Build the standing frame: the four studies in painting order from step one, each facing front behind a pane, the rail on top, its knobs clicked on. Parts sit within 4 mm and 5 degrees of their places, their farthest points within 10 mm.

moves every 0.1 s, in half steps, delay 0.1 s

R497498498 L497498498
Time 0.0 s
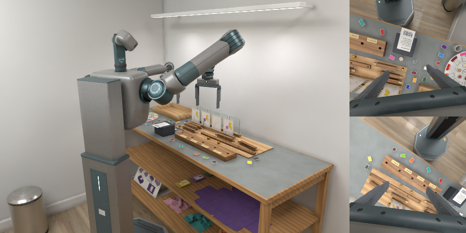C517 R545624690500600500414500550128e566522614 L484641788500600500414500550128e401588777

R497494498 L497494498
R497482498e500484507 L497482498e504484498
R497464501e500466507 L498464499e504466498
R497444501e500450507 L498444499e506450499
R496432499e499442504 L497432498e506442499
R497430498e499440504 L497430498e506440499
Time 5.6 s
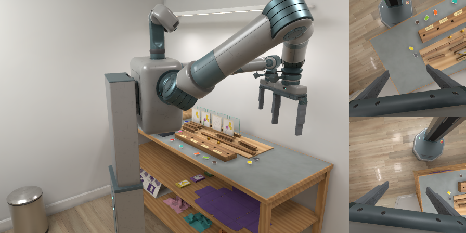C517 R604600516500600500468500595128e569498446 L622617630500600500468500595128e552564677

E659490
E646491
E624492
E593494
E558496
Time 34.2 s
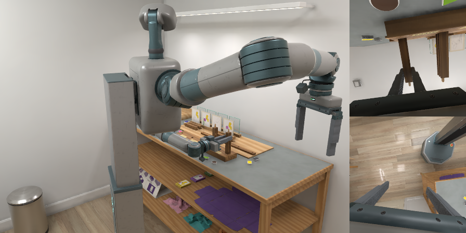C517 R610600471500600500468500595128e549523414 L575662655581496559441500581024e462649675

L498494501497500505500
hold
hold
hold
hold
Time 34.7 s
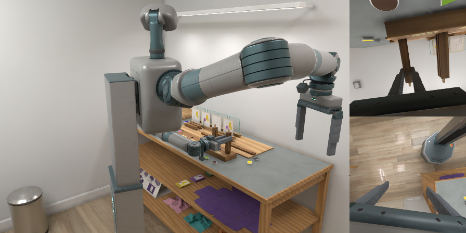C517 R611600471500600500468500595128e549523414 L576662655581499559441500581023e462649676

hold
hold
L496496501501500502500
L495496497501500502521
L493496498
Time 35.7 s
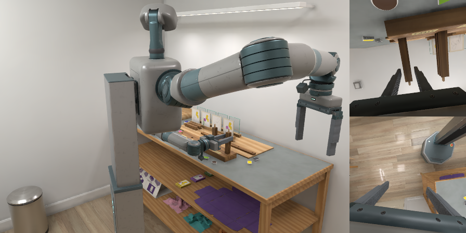C517 R611600471500600500468500595128e549523414 L575661655581500559441499581044e462648676

L478440484499504504500
L498414494502508512500
L533400517503514522500
L563400539505520528484e551438583
L579412559504524532500e561416602
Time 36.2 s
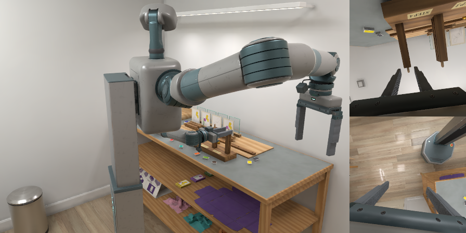C517 R610599471500600500468500595128e549523414 L575648654583505555445494583042e461646679

L582428567504526534500e557400610
L567450567506528538500
L553470563506530540500
L541490565507530542500
L536500568505530542500
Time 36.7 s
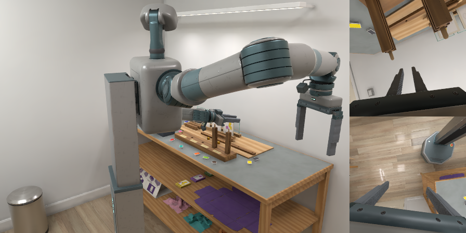C517 R611600471500600500468500595128e549523414 L589637666588525540464479591028e471628698

L531506574505530542500
L527508573505530544500
L521508573505530544500
L515510569504530545500
L512512565503530543500
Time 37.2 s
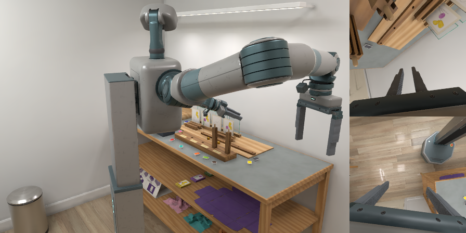C517 R611599472500600500468500595128e549523414 L596639680584549524491468594028e471605713

L509512562503530543500
L505516557505530542500
L502520552505530542500
L500526546505530544500
L497528545505530544500
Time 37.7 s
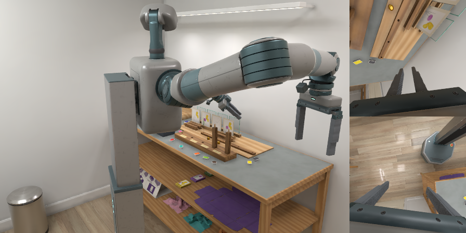C517 R611599472500600500468500595128e548523413 L598642692570571511519467592028e473589720

L494532542505530544500
L492538540505530542500
L489546539505530542500
L488554542505530542500
L487564538505530544500
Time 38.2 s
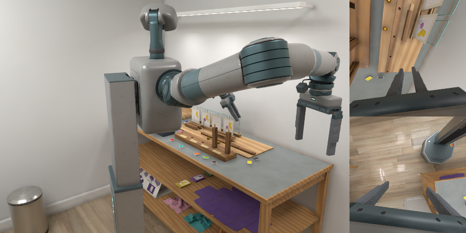C517 R611599472500600500468500595128e548523413 L597650700547588502546473584028e481584720

L484574536507530544500
L481584533507530544500e582512474
L480594529507530542500
L482604529507528542500
L487608527506528540500
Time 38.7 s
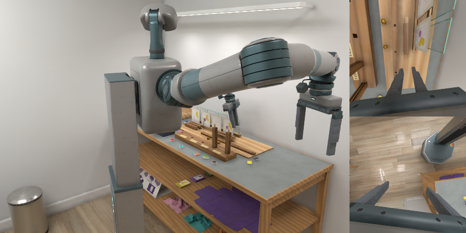C517 R611599472500600500468500595128e548523413 L594666707520598498569488572028e495586716

L493596523506522532500
L495576518505518524500
L496546514504510513500
L496524508
hold
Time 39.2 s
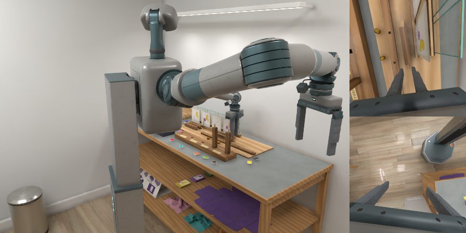C517 R611600472500600500468500595128e548524413 L593682711501600500579500562028e509592708

hold
hold
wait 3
L499496498
hold
hold
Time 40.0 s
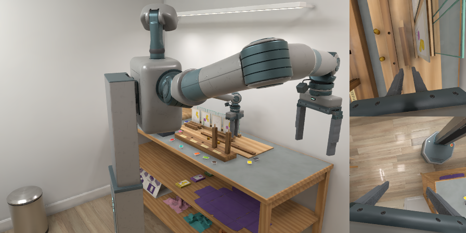C517 R611599472500600500468500595128e548524413 L593683711500600500579500561028e510593707

L502514499
L502530499
L504542499
L502544499500498500500
L502540499
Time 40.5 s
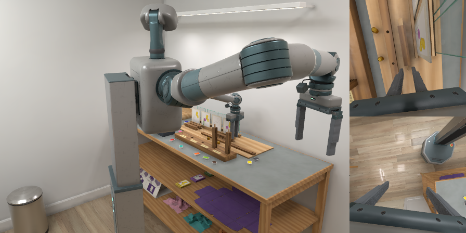C517 R611599472500600500468500595128e548524413 L594686711500600500579500562028e512594706

L500532500
L500522500
hold
hold
L498500501500500500472
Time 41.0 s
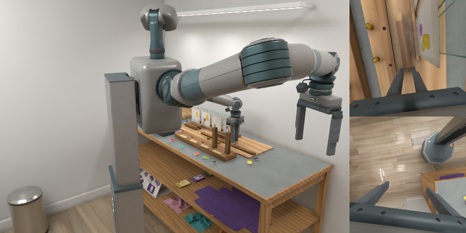C517 R611599472500600500468500595128e548524413 L594692711500600500578500562028e513598704

hold
hold
hold
L496494499
L496476499
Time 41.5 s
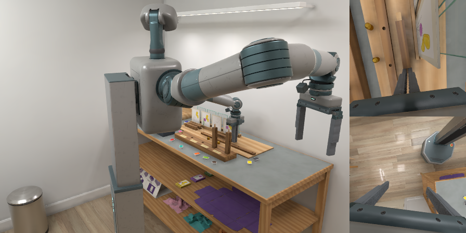C517 R611599472500600500468500595128e548524413 L594693711500600500578500562007e514598704

L494454500
L489432497500496494500e470464530
L481422493498490486500
L472422490497484476500
L467424487494478466500
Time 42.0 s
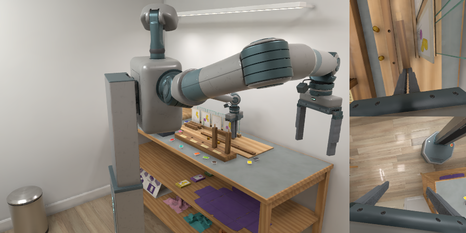C517 R611600472500600500468500595128e548524413 L593683711504600500576496564007e509593708

L463430489492474463500
L463434489491472459500
L465436488493470458500
L467438487493470458500
L469440487493470458500
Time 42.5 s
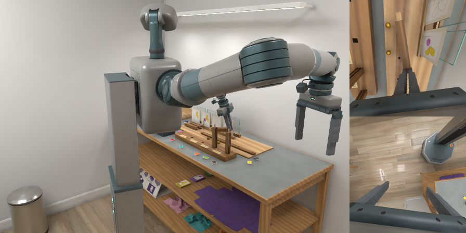C517 R610599472500600500468500595128e548524413 L586670709530595500560481577007e486588718

L469442489493472456500
L470442491493472456500
L472442492493472456500
L472442492493470458500
L472444492493470458500
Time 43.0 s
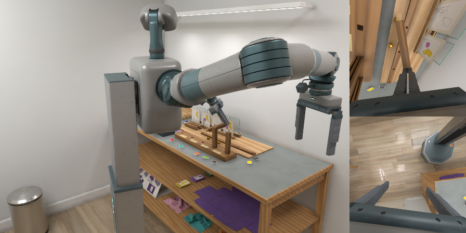C517 R610599472500600500468500595128e548523413 L581659707556583505536470588007e464582722

L470448492493470458500
L470450492493472458500
L470454492495472456500
L470456492495472456500
L469458493495470456500
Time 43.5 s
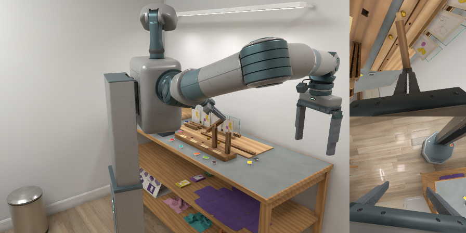C517 R610599472500600500468500595128e549523414 L575650706575565516509467594007e450578722

L467460494493470456500
L460460494493470456500
L451460492495470456500
L445464490495470456500
L440466487495470456500
